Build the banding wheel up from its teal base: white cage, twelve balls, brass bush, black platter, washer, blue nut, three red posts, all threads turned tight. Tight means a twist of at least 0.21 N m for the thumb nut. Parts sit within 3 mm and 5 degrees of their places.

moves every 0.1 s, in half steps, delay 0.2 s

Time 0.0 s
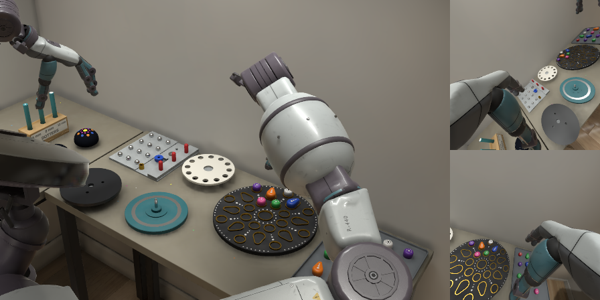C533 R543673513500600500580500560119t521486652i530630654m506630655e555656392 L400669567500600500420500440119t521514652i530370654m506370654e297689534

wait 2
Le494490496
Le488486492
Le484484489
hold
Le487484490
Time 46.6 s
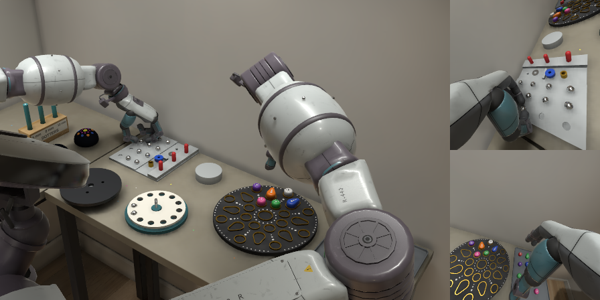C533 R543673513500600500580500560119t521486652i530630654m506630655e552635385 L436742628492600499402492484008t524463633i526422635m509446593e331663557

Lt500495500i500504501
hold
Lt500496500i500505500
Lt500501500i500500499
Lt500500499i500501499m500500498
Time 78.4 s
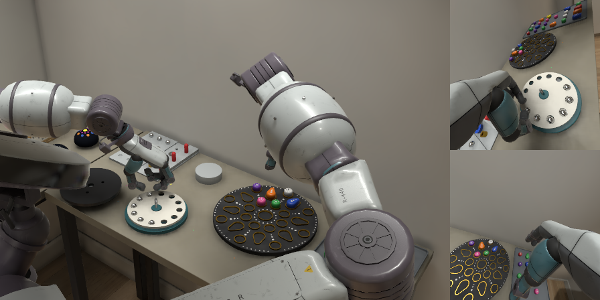C533 R543673513500600500580500560119t521486652i530630654m506630655e552636385 L451733556492600499402492483008t524462633i526421635m509445592e316668549

L469502594500488500500
L469504596500488500500
L469504594500488500500
L470504591503488501500
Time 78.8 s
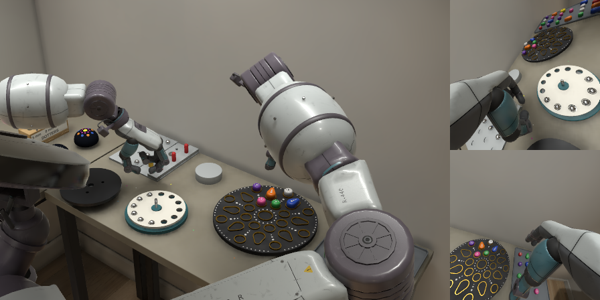C533 R543673513500600501580500560119t521486652i530630654m506630655e552636385 L446730572492600498403492476008t524462633i526421635m509445592e313671547

L471506584503488501500
L476508571501490502500
L482518554501494502500
L489526535
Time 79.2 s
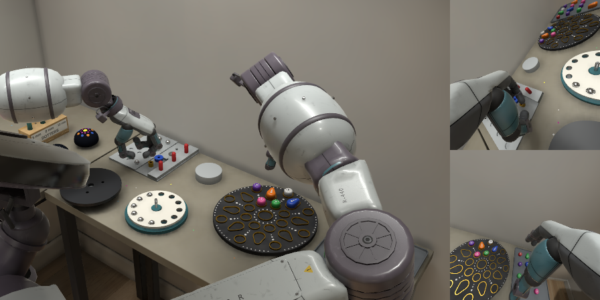C533 R543673513500600501580500560119t521486652i530630654m506630655e552636385 L439731591493600497406492467008t524462633i526421635m509445592e312672547

L494526516502498499500
L498520505
L500510500
L502502499
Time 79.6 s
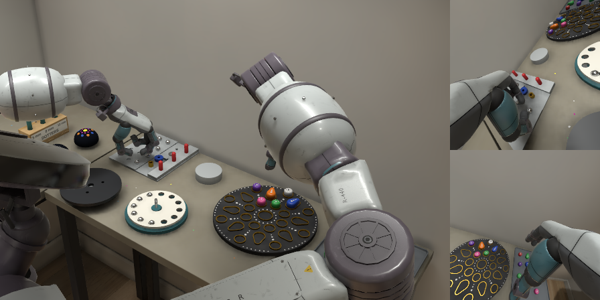C533 R543673513500600500580500560119t521486652i530630654m506630655e552636385 L436736600492600497407492464008t524462633i526421635m509445592e312672547

hold
hold
L500510496
L503518492
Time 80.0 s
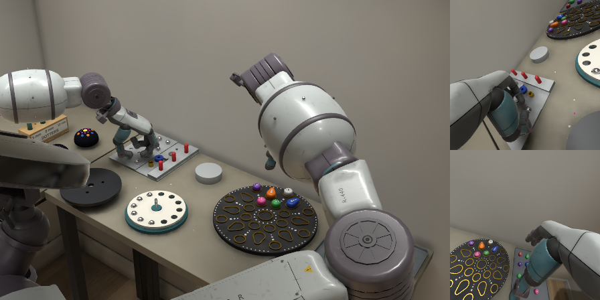C533 R543673513500600500580500560119t521486652i530630654m506630655e552636385 L436737600492600497407492464008t524462633i526421635m509445592e312672547

L504522494
L503522497
L501518497
L499510498
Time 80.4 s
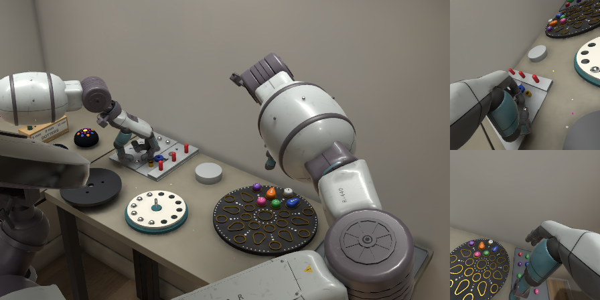C533 R543673513500600500580500560119t521486652i530630654m506630655e552636385 L436740599492600497407492464008t524462633i526421635m509445592e313672547

hold
hold
L500506500t500498500i500501501
Lt500495500i500504501
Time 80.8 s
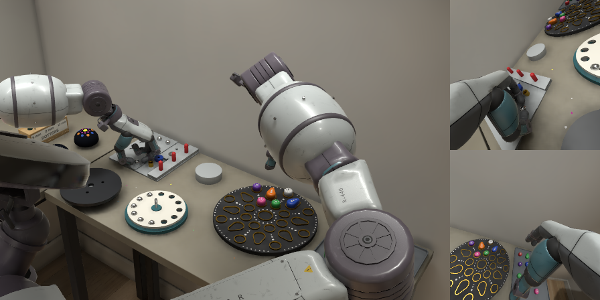C533 R543673513500600500580500560119t521486652i530630654m506630655e552636385 L437742598493600497407492464008t524462633i526422635m509445592e313672547

hold
Li500499500
Lt500501500i500499500
Lt500500499i500501499m500500498
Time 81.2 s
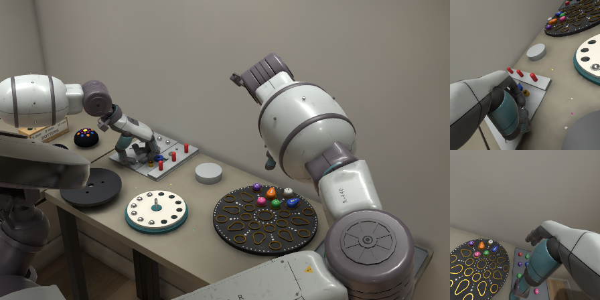C533 R543673513500600501580500560119t521486652i530630654m506630655e552636385 L437742598493600497407492464003t524459633i527425635m509445592e313672548

Lt500499499i500503500m500501496
hold
Li500502500m500500496
Lt500498499i500502500m500500496
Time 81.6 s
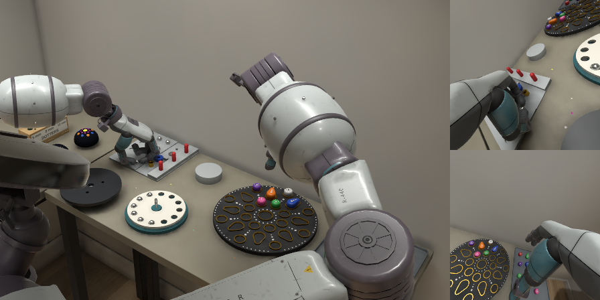C533 R543673513500600500580500560119t521486652i530630654m506630655e552636385 L437742598493600497407492464002t524458632i527426634m509446590e313672547

L498502501m500500496
Lm500500496
L498498501m500500496
L498494501t500498500
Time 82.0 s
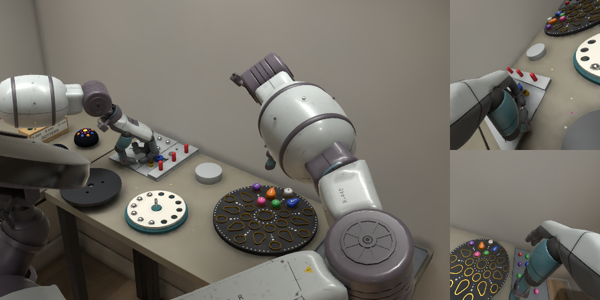C533 R543673513500600500580500560119t521486652i530630654m506630655e552636385 L437742598493600497407492464001t524458632i527427634m509446585e313672547

L500488500i500502499m500499498
L500478500
L501468497t501498500i501503499
L504450489500502500500
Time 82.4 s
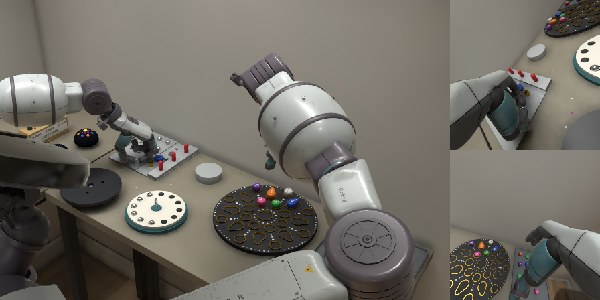C533 R543673513500600500580500560119t521486652i530630654m506630655e552636385 L436740598492600497407492464001t524457632i527427635m509445581e312672547

L510440474
L521454443500504500500t500497499i500503499
L533478414500504500500
L537494399500504500500
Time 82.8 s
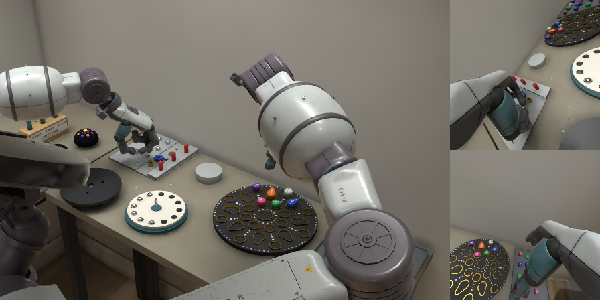C533 R543673513500600500580500560119t521486652i530630654m506630655e552636385 L438730594493600498407492465001t524457633i527427635m509445581e312672547

L537500399500504500500
L537502399498504501500
L537502399498506501500
Re502500499 L537500399e526476515
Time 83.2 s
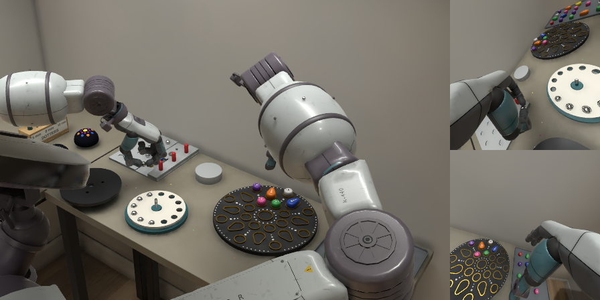C533 R543673513500600500580500560119t521486652i530630654m506630655e552636385 L445728575493600498406492468001t524457633i527427635m509445581e313671547

L537502399497504499500
L540502391497504499500
L538500396500504500500
L535500409500504500500
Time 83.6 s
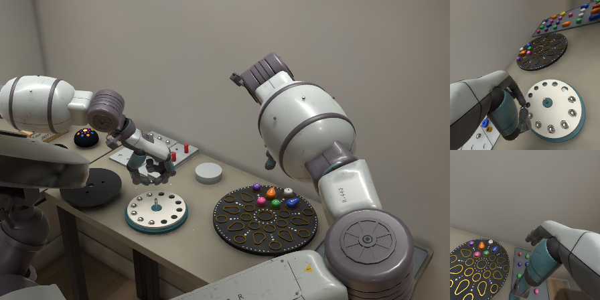C533 R543673513500600500580500560119t521486652i530630654m506630655e552636385 L454729551492600498405492471001t524457633i527427635m509445581e318665550

L532502417497504499500
L525508431
L519514448e542480512
L512518471e525494509
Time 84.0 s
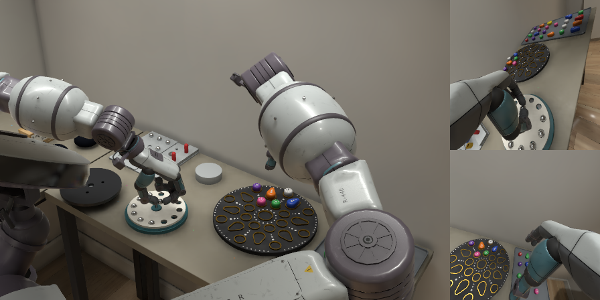C533 R543673513500600500580500560119t521486652i530630654m506630655e552636385 L462729531492600498404492474001t524457633i527427635m509445581e329655555

L504518489t500498500
L499512498
Lt500499500m500500502
L500500500m500500503
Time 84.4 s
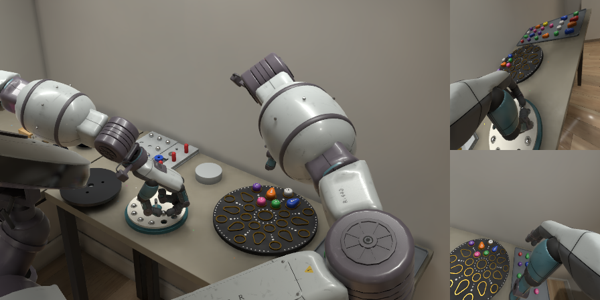C533 R543673513500600500580500560119t521486652i530630654m506630655e552636385 L464732526492600498404492474001t524457633i527427635m509445581e336653557

hold
Lm500501502
L502508504
L502516506
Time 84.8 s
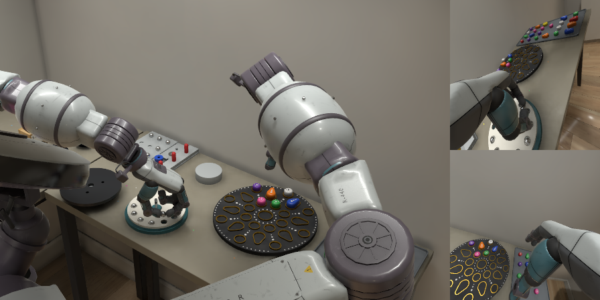C533 R543673513500600500580500560119t521486652i530630654m506630655e552636385 L464733526492600498404492474001t524458633i527427635m509445584e336653557

L502520506
L502520504501502502500
L501514502
L500508500502500499500i500502499
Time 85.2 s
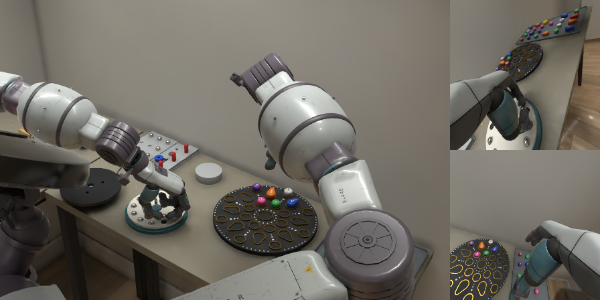C533 R543673513500600500580500560119t521486652i530630654m506630655e552636385 L464736527492600498404492474001t524458633i527427635m509446585e337653557

Lt500499500i500501500
Lt500501500i500499500
hold
Lt500502500i500499500
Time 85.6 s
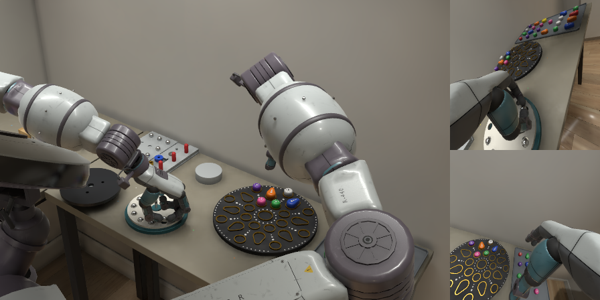C533 R543673513500600500580500560119t521486652i530630654m506630655e552636385 L464737527492600499404492474001t524458633i527427635m509446585e337653558

Lt500503500i500497500m500500502
Lt500504500i499495500m500500505
Lm500500506
Lm500500505
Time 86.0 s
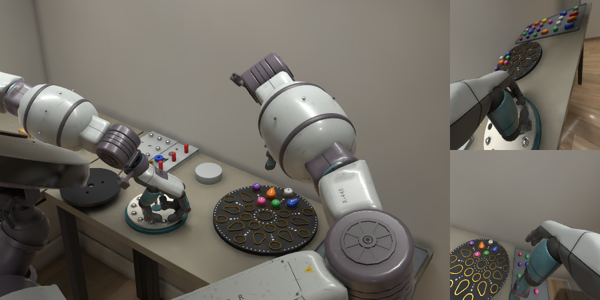C533 R543673513500600500580500560119t521486652i530630654m506630655e552636385 L464737527492600499404492474004t524460633i527425635m509446585e337653558

Lm499500504
L500498500
L500486500
L500474504
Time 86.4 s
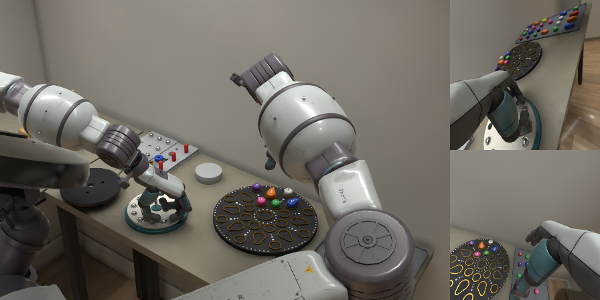C533 R543673513500600500580500560119t521486652i530630654m506630655e552636385 L464737527492600499404492474008t524463633i526421635m509446591e337653558

L494464527500496500500
L485462552499492498500
L478476581501490497500
L474494601503490497500
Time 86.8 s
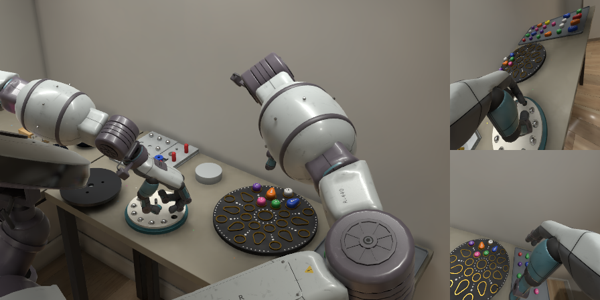C533 R543673513500600501580500560119t521486652i530630654m506630655e552636385 L464731531492600499404492472009t524463633i526421635m508446593e335653557

L473502610503488497500
L474502611503486497500
L473502610503486497500
L471502610503488497500
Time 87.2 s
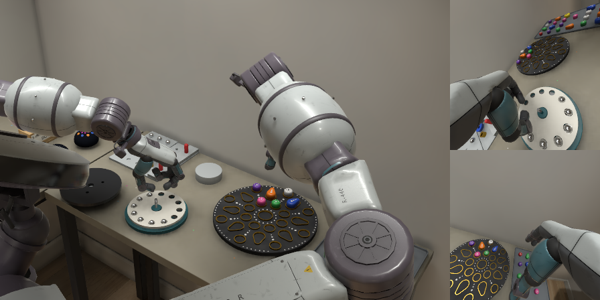C533 R543673513500600501580500560119t521486652i530630654m506630655e552636385 L459729549495600499406495466009t524463633i526421635m508446593e323661553

L471502610503488497500
L473502610503488497500
L473502610503486497500
L473500610503486497500
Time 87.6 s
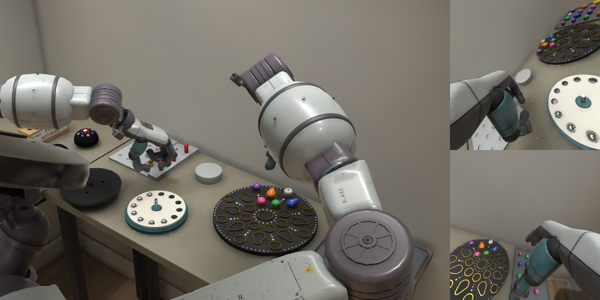C533 R543673513500600501580500560119t521486652i530630654m506630655e552636385 L452730576498600499410498456009t524463633i526421635m508446593e316667550

L473500605503488497500
L476504595503490497500
L482514575504494498500
L488524553
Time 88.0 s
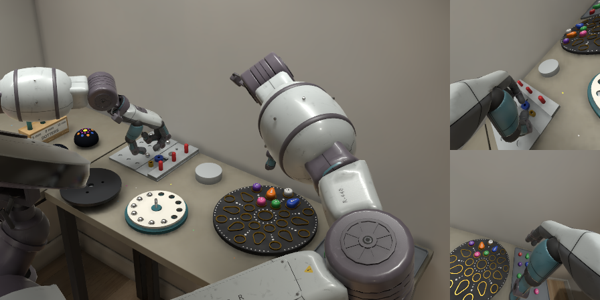C533 R543673513500600501580500560119t521486652i530630654m506630655e552636385 L446731600501600500415501448009t524463633i526421635m508446593e315669549

L495526528
L497524508
L499514498
L499506498
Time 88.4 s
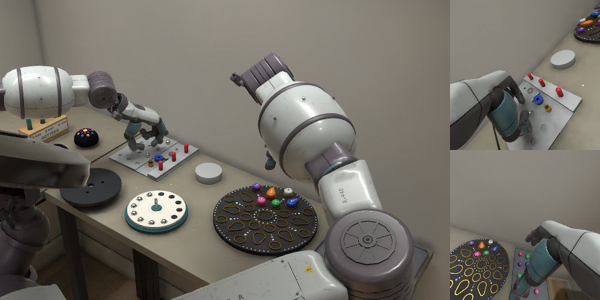C533 R543673513500600500580500560119t521486652i530630654m506630655e552636385 L444735610501600501416501446009t524463633i526421635m508446593e317667550

hold
hold
L500508496
L501518493500498500500
L501524493
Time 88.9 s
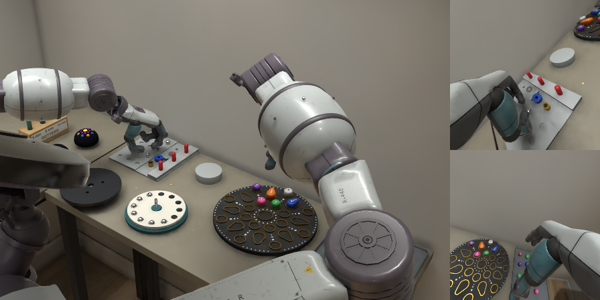C533 R543673513500600500580500560119t521486652i530630654m506630655e552636385 L443737609501600501416502446009t524463633i526421635m508446593e317667550

L500522496
L499516498
L500510500
hold
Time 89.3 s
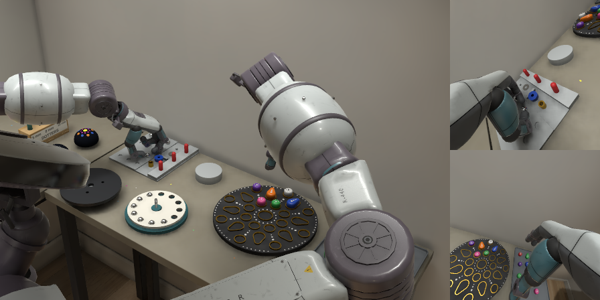C533 R543673513500600500580500560119t521486652i530630654m506630655e552636385 L444741608501600501416502445009t524463633i526421635m508446593e317668550

L500502500
Lt500498500i500501500
Lt500494500i500505500
hold
hold
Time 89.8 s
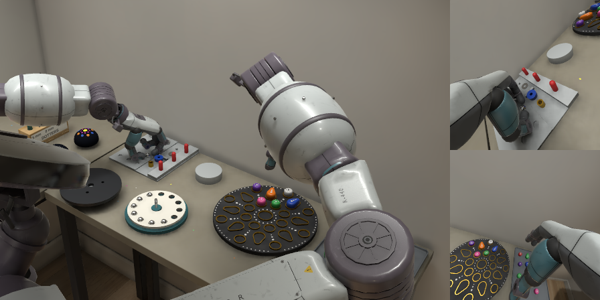C533 R543673513500600500580500560119t521486652i530630654m506630655e552636385 L444742608501600501416502445008t524462633i526422635m508446593e317668550

Lt500498500i500501500
Lt500501499i500501499
Lt501500498i501503498m501500496
hold
